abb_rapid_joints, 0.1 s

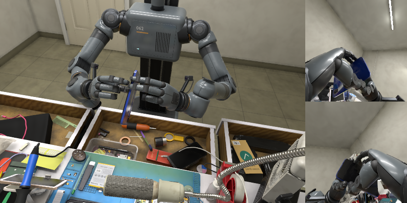R joints 39 32 -30 89 -14 26 122, 627 5 377, 0 100 1, 69 0 72, 43, tips 17 6 119, 27 86 120, 6 44 75, -13 40 67. L joints 36 38 -12 101 139 -27 -20, 618 31 385, -2 -100 4, -69 -2 -72, 71, tips 17 -5 124, 28 -92 125, 6 -93 125, -14 -43 56. Torso joints 442. Camera 1085 138 767, -73 -9 -68, -17 98 6
T_ROB_R: MoveAbsJ [39.1,32.4,-30.1,88.8,-13.9,25.7,121.7], vmax, fine, tool0;
T_ROB_R: g_MoveTo 42.5;
T_ROB_R: Set_thumb [17.0,6.1,118.8];
T_ROB_R: Set_index [27.3,86.1,120.4];
T_ROB_R: Set_middle [5.6,44.2,75.2];
T_ROB_R: Set_ring [-13.1,40.2,66.5];
T_ROB_L: MoveAbsJ [36.0,37.8,-12.4,100.9,138.9,-27.2,-20.4], vmax, fine, tool0;
T_ROB_L: g_MoveTo 71.2;
T_ROB_L: Set_thumb [17.2,-4.8,124.1];
T_ROB_L: Set_index [27.7,-91.8,124.9];
T_ROB_L: Set_middle [5.6,-93.2,124.6];
T_ROB_L: Set_ring [-13.6,-42.8,56.3];
Set_torso [441.9];

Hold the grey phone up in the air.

T_ROB_R: MoveAbsJ [39.1,32.2,-30.1,88.9,-14.0,25.6,121.6], vmax, fine, tool0;
T_ROB_R: g_MoveTo 43.1;
T_ROB_R: Set_thumb [17.1,5.6,119.0];
T_ROB_R: Set_index [27.9,86.2,120.5];
T_ROB_R: Set_middle [5.6,44.3,75.3];
T_ROB_R: Set_ring [-13.1,39.8,67.2];
T_ROB_L: MoveAbsJ [36.0,37.8,-12.3,100.9,139.0,-27.2,-20.5], vmax, fine, tool0;
T_ROB_L: g_MoveTo 56.6;
T_ROB_L: Set_thumb [19.3,-34.3,121.1];
T_ROB_L: Set_index [26.6,-77.5,125.1];
T_ROB_L: Set_middle [5.6,-78.3,123.3];
T_ROB_L: Set_ring [-13.4,-42.6,56.6];
